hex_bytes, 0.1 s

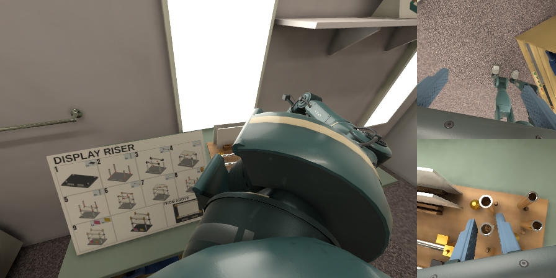R 324 456 659, -28 86 42, 83 0 55, 29. L -495 267 -222, 0 100 0, 44 0 90, 110. Base. Head -64 38. Camera 567, 0 62 78, 100 0 0

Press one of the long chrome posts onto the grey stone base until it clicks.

7FE802810800800800BBE800800800800800800000800800800800800
